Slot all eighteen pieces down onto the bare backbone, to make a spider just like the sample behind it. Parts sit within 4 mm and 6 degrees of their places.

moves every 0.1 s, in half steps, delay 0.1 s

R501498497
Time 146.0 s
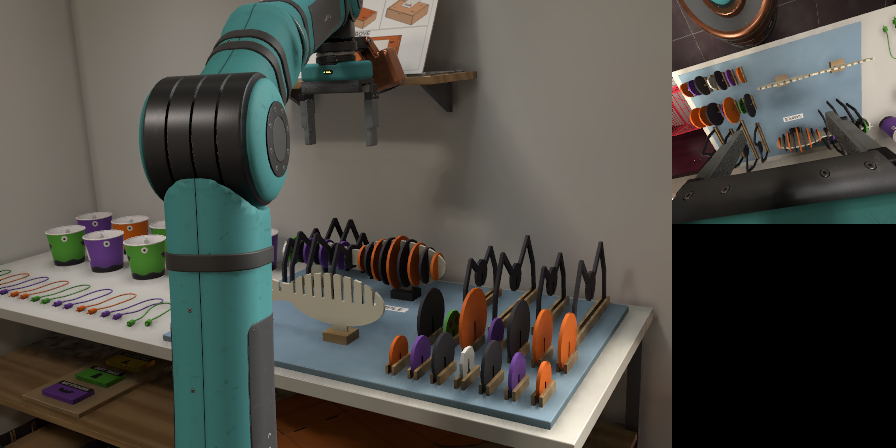C513 R500535541500600500417500556110

E500510
E500535
E501569
E501598
E502610
E501600
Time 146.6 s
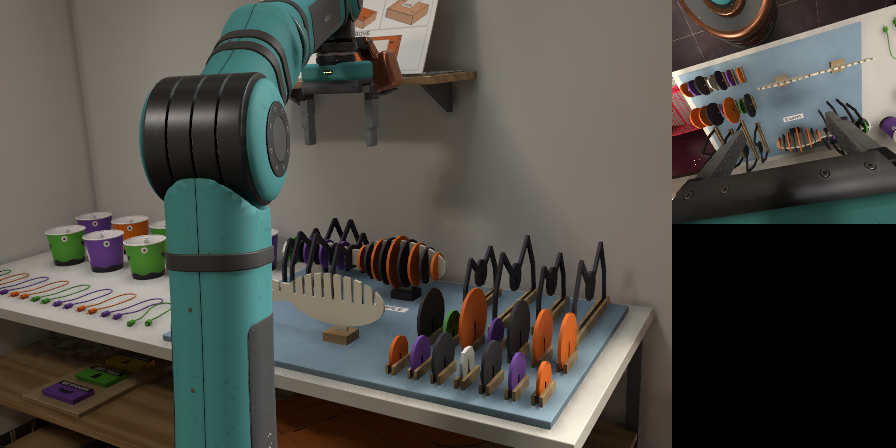C513 R500535542500600500417500556110

E501570
hold
hold
hold
hold
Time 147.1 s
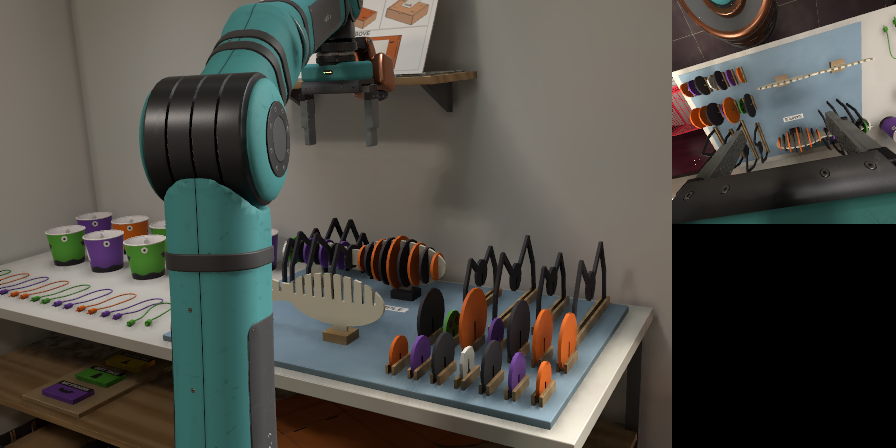C513 R500535542500600500417500556110

hold
hold
R503494491502500499460
R509496482502500499460
R523514463503500498460
R539538443507500496460
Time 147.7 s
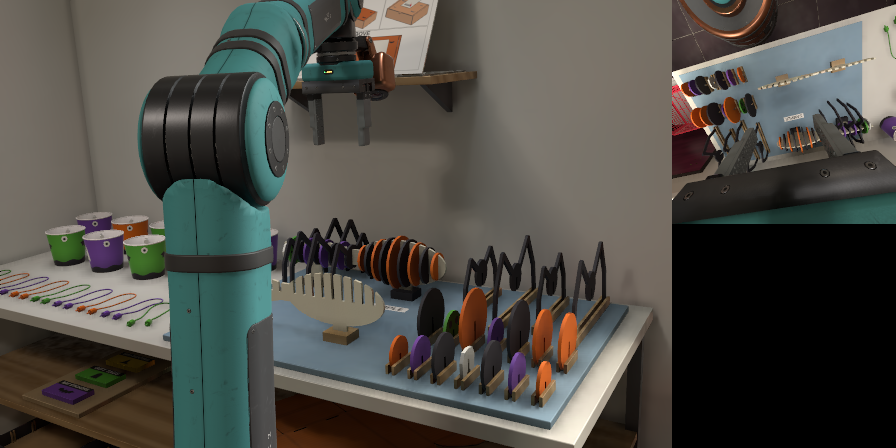C513 R501535540500600500417500556070

R554564423508498494460
R561580408510498493471
R567590402512498492500
R568594401512500492500
R570594400512500492500
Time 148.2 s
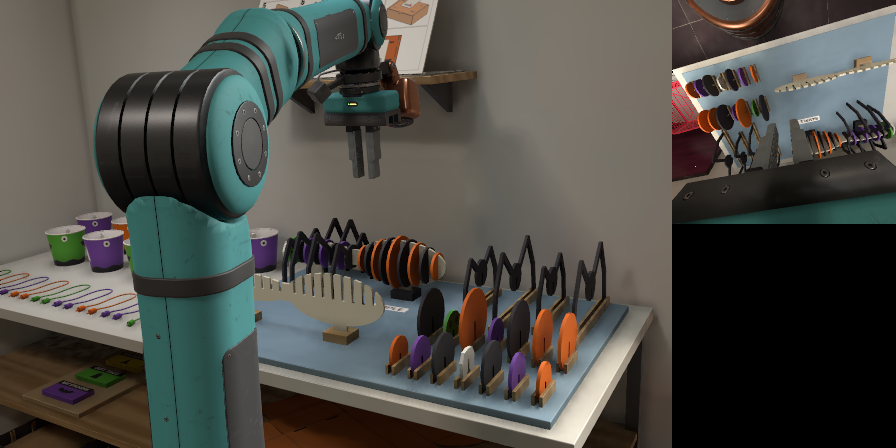C513 R511548526504600506417500556018

R570594400512498492500
R570594400512498492500
R568594401512498492500
R568594401512500492500
R569596403512500492500
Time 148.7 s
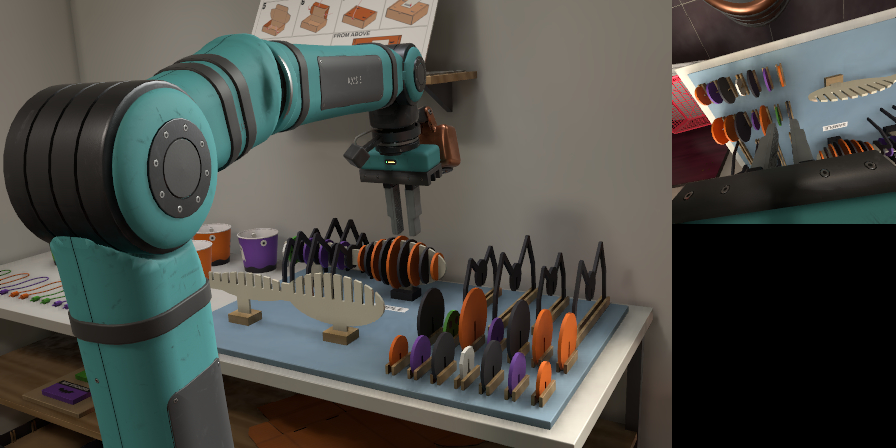C513 R524567506508599514416499555018

R567600406512500492500
R563602411510498493500
R555602424508498494500
R544596439506498494500
R529580461504500495500
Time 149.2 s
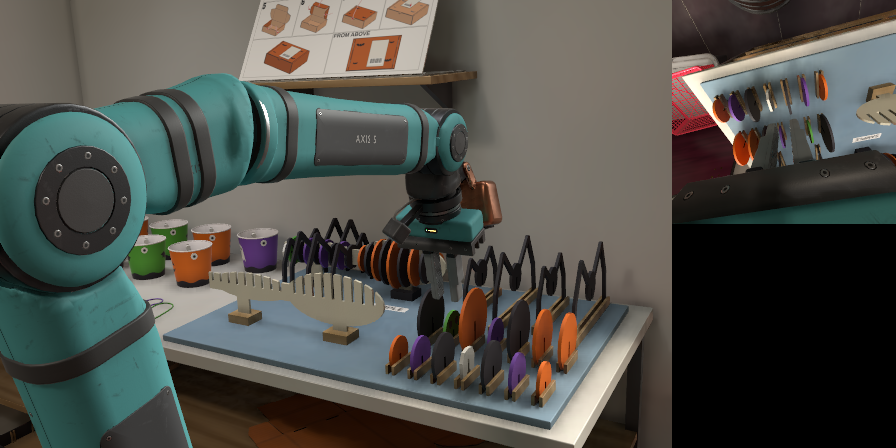C513 R536587489512597521416499554018

R514560478
R505536489
R502520496
hold
R499502498
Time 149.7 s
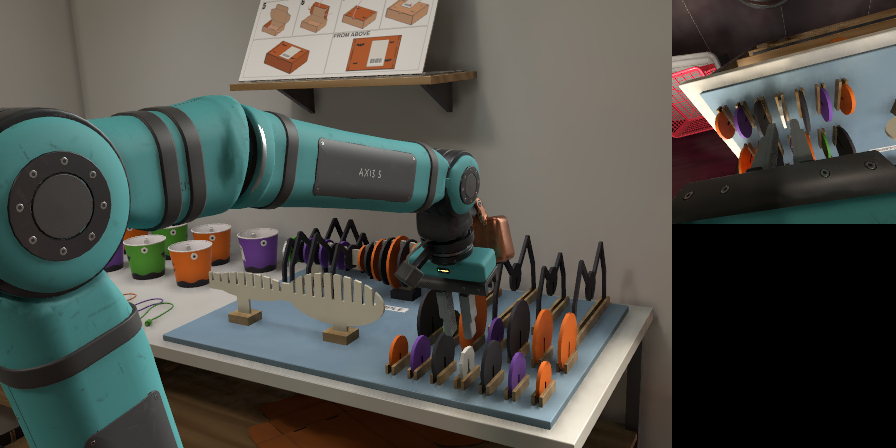C513 R539597485514597522416500554018

hold
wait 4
R498496497
hold
hold
R501508497
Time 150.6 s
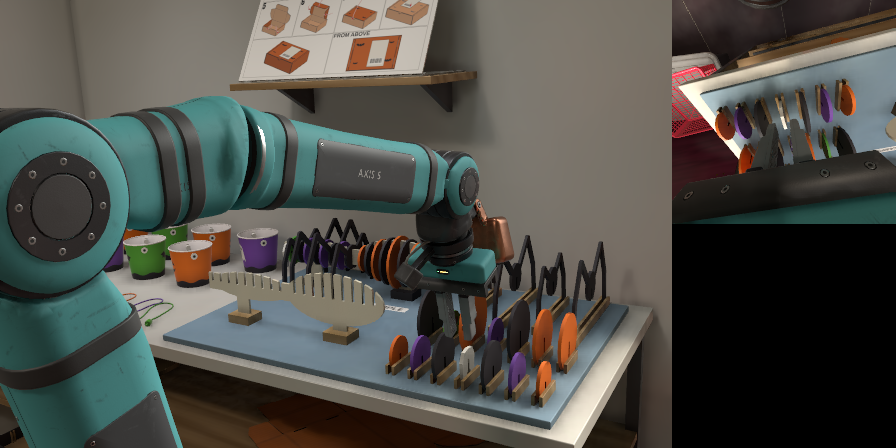C513 R539597485514597522416500554018

R502520496
R502534496
R502542496
R501546497
R501546497
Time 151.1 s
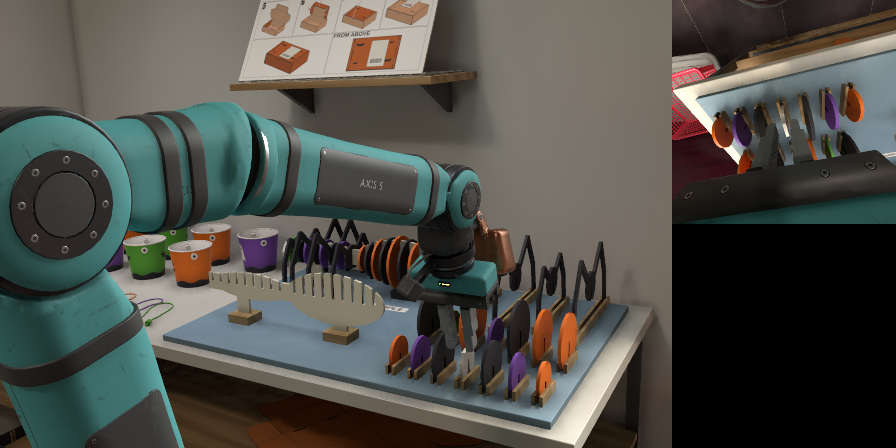C513 R539602485514597522416500554018

R499538498
R499530498
R499518498
hold
hold
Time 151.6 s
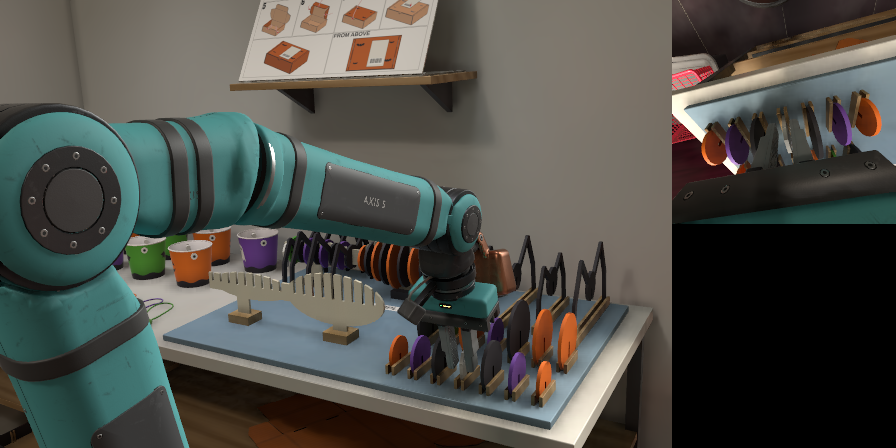C513 R539609485514597522416500554018

hold
hold
R499498498502500499482
hold
hold
hold
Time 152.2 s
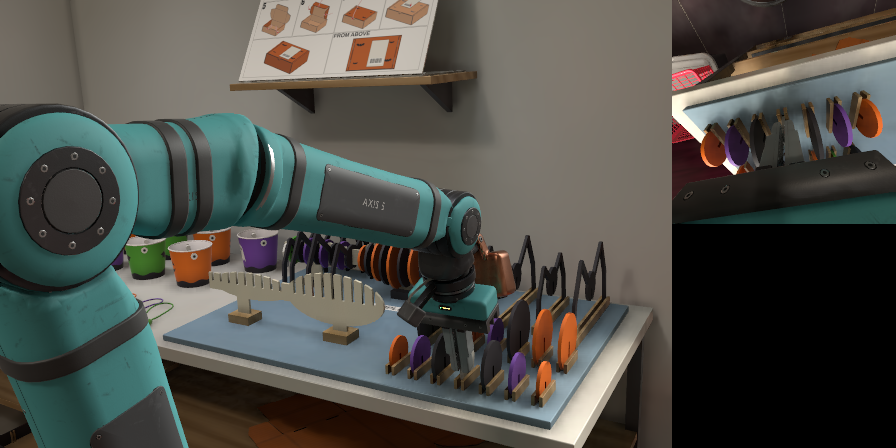C513 R539610485514596522416500554004

R499490498
R499474498
R497446499
R497410499
R487384509
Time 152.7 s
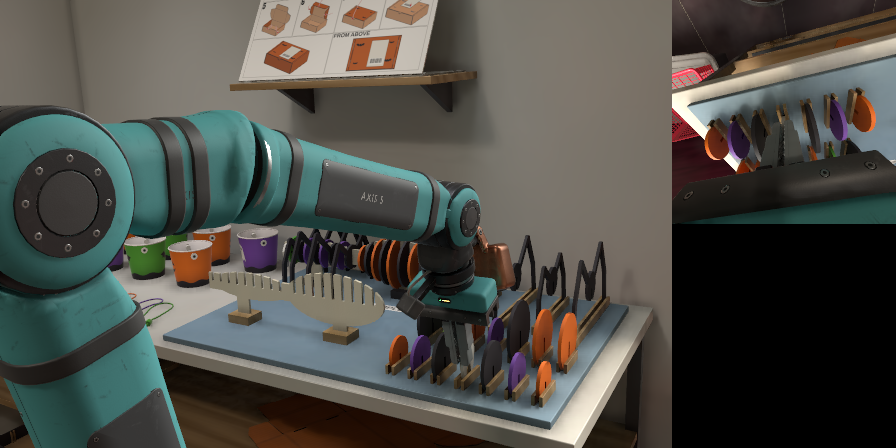C513 R539606485514596522416500554004

R470372520
R447380536
R422396553
R404420565
R390440577
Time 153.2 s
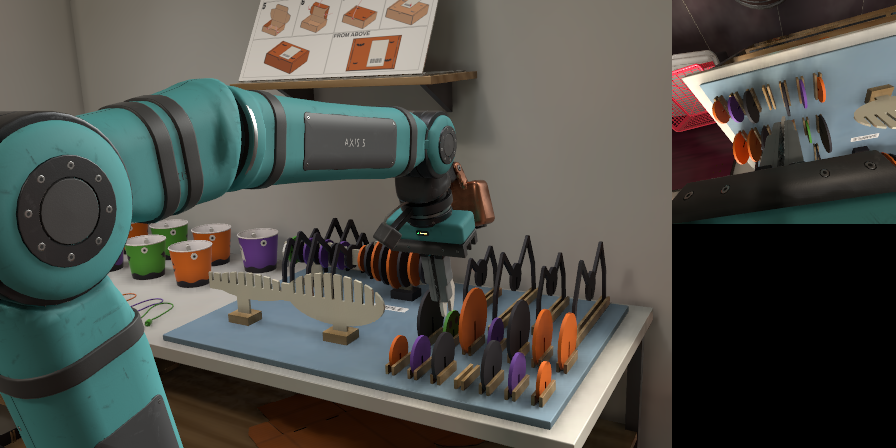C513 R532583491515596522416501554004

R383458581
R378470584
R376482584
R374490585
R375498587
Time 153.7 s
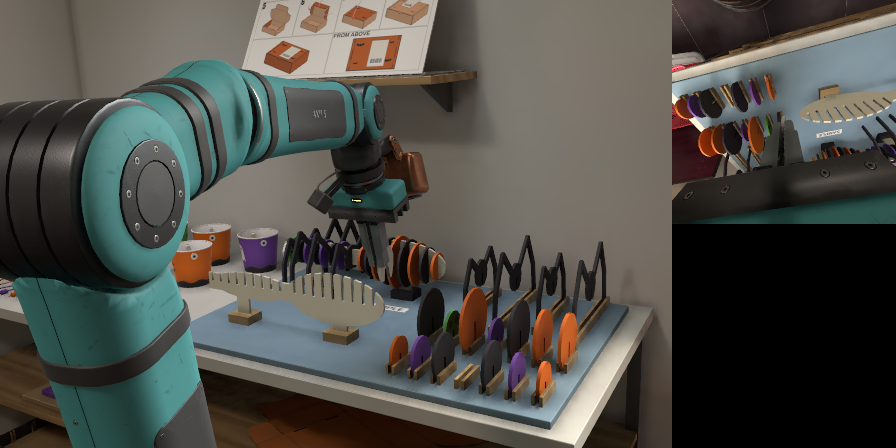C513 R510576508515596522416501554004

R375500587
R375504587
R375508587
R375510587499500503500
R375512587
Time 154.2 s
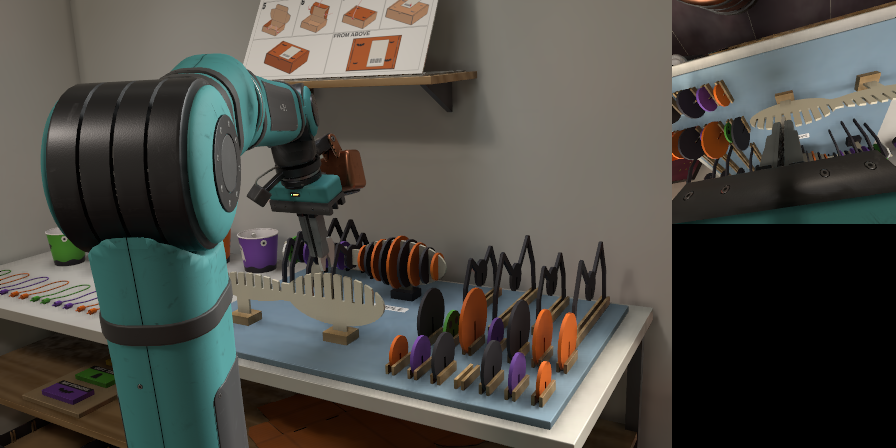C513 R488576526515596522416501554004

R377512586
R377512586
R376512584
R377512586
R377512586
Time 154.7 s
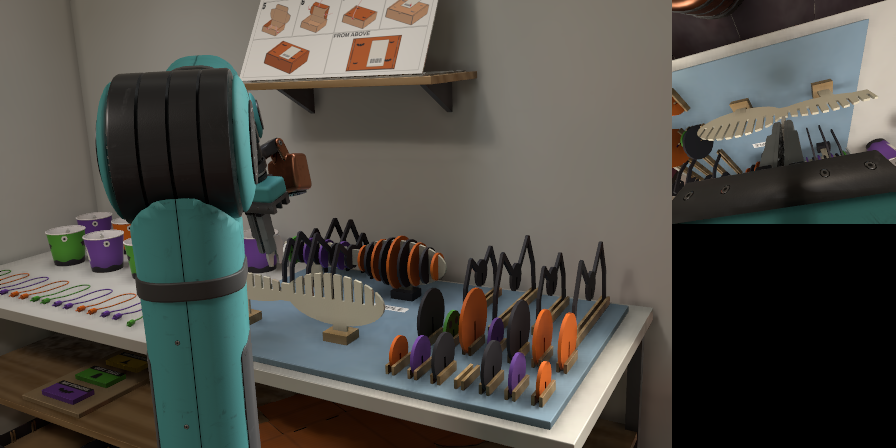C513 R467579543515597521416501555004

R377512586
R380510583
R386508577
R402510566
R424512551
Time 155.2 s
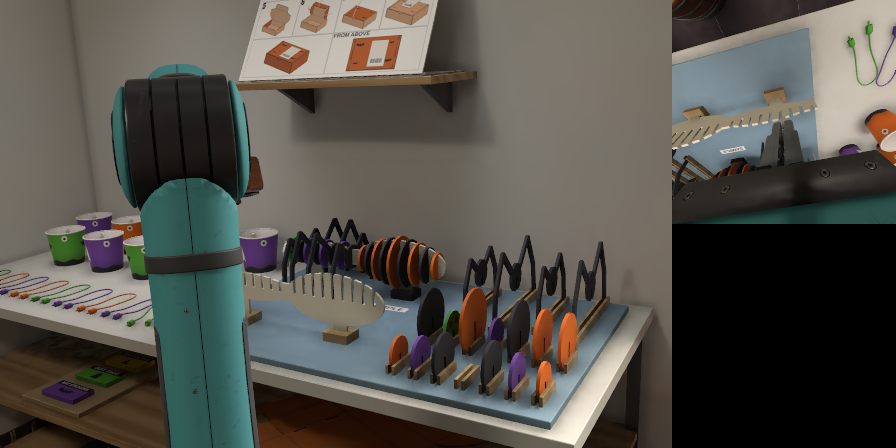C513 R445581561514597521416501555004

R449516535
R472520519
R487520506
R496516501
R501510497
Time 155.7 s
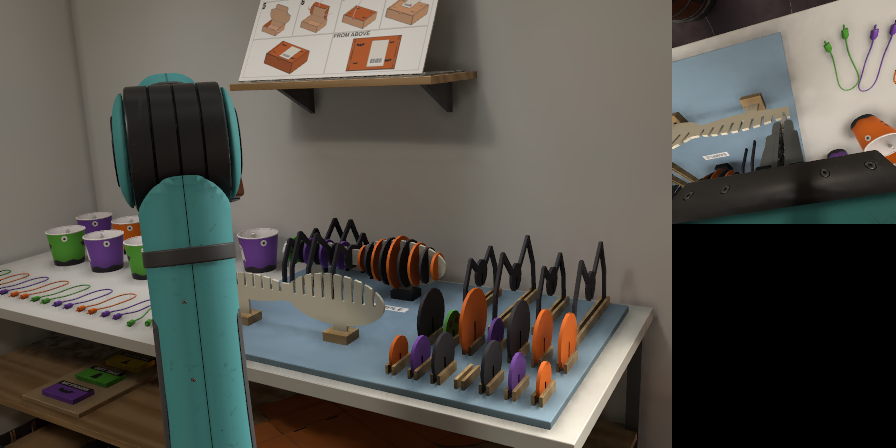C513 R434585570514597521416500554004

hold
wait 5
R502496496
hold
hold
R501504497
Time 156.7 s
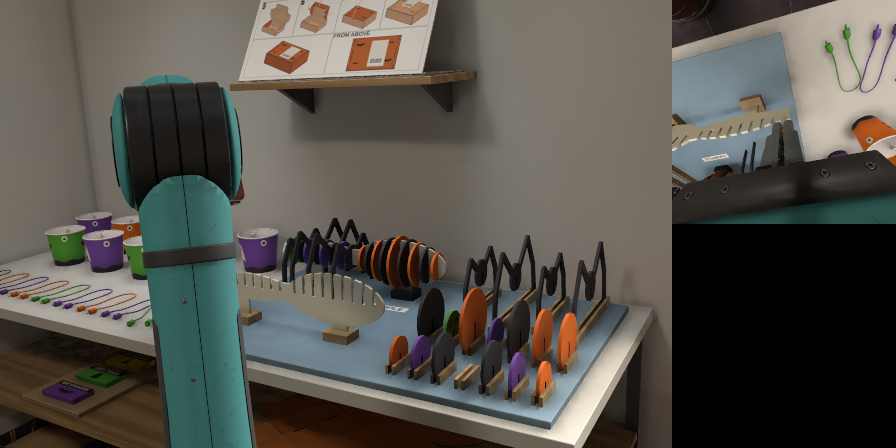C513 R434587570514597522416500554004

R502512499
R502524499498500501500
R502530499
R501538497
R501542497
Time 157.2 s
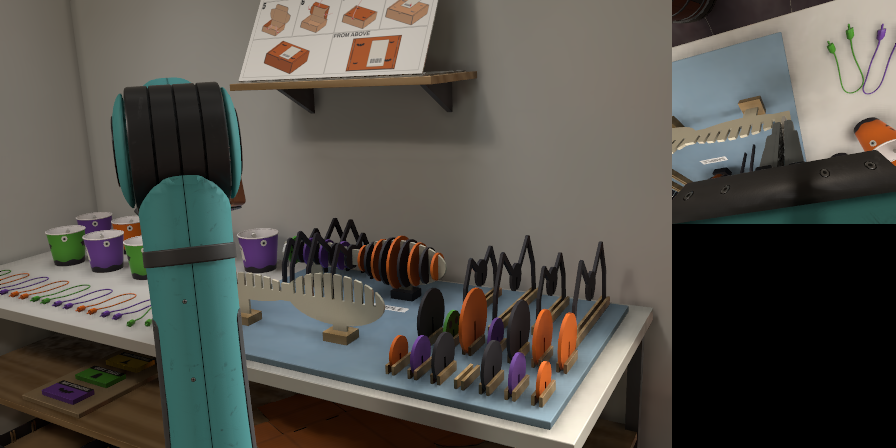C513 R435590570514597521416500554004

R501546497
R501546497
R501540497
R501530497
hold
